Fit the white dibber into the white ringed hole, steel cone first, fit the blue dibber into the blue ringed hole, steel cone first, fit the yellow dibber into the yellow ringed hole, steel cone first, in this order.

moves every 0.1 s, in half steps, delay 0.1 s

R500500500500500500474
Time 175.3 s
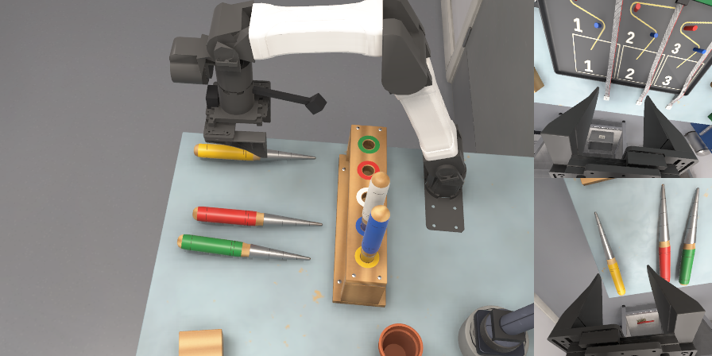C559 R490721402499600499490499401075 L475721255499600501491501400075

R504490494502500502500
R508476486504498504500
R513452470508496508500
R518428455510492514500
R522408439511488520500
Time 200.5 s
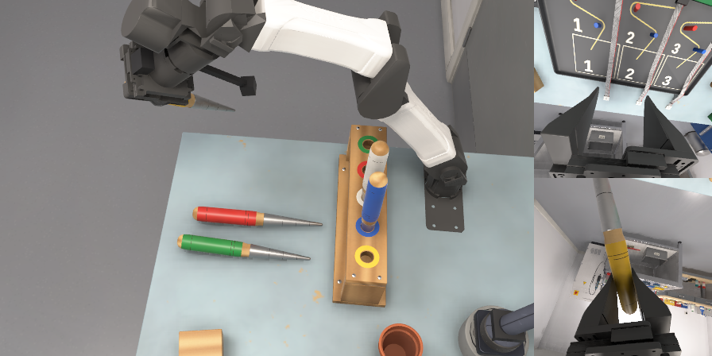C559 R447682398431570520508534406027 L475721255499600501491501400075

R520350431512498550500
R532358427506500548500
R539368423502500548500
R551376420498502546500
R563380418495502544500
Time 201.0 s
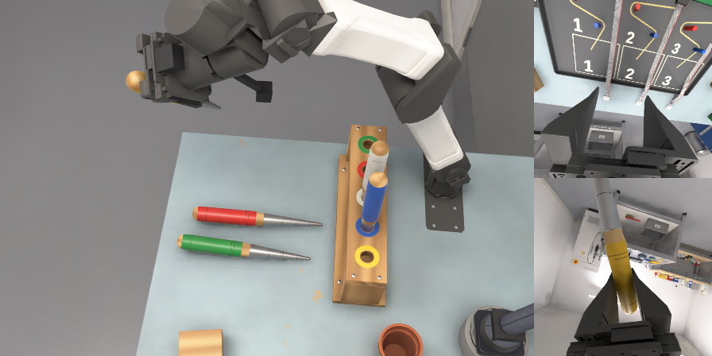C559 R455657379414548517505540409027 L475721255499600501491501400075

R571388416491502544500
R581400417485500542500
R595416419481500537500
R603426421477500535500
R613438426471500533500
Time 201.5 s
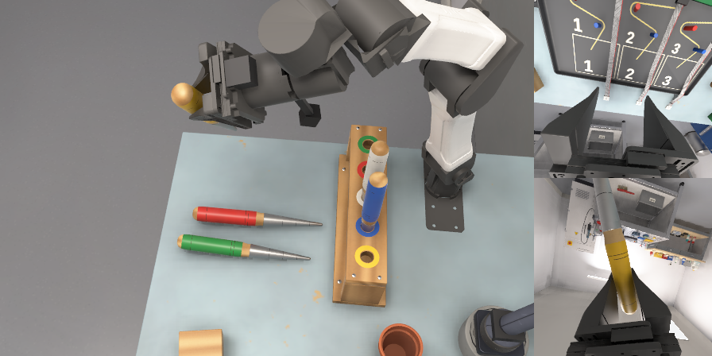C559 R470644362406534509505536407027 L475721255499600501491501400075

R618452432469500529500
R624472442465498525500
R626492450463498521500
R625512462461496517500
R625526472459496515500
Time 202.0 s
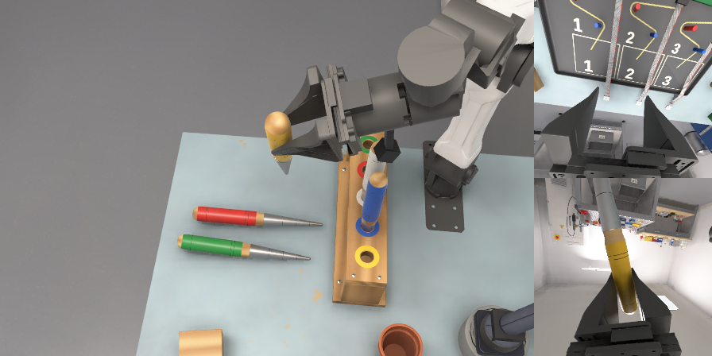C559 R498643347403525493512522403027 L475721255499600501491501400075

R619542480460496513500
R611556486460496511500
R598568491462496509500
R586572499462496507500
R568568502466500507500
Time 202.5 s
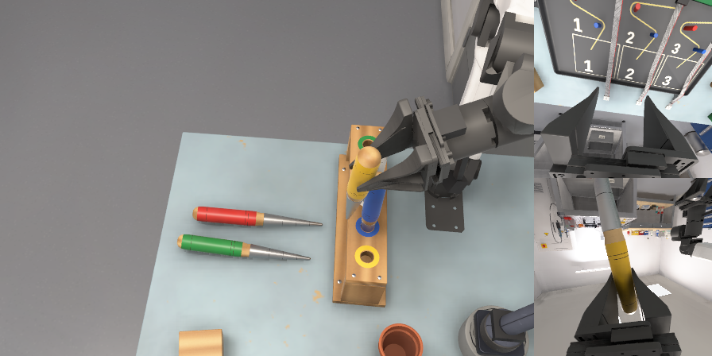C559 R519656343404522480522509403027 L475721255499600501491501400075

R548562504470502505500
R526550501
R510538500
R500518500
hold
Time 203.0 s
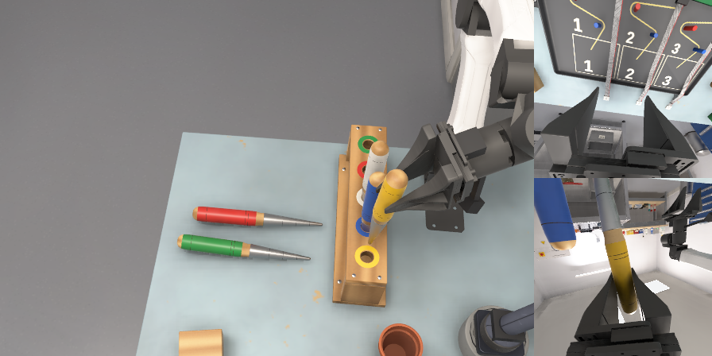C559 R528671343405520475525501403027 L475721255499600501491501400075

hold
hold
R496492500488502504500
R494502502486500502500
R492510504484498501500
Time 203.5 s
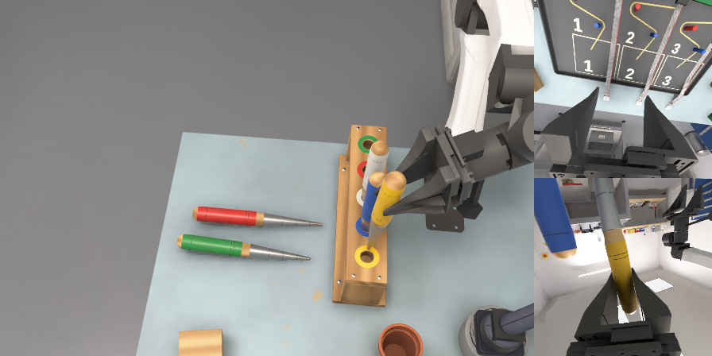C559 R528672343405519476524498403027 L475721255499600501491501400075

R490512504480498501500
R494512502478500501500
R498508498476502501500
R502510494
R502512494
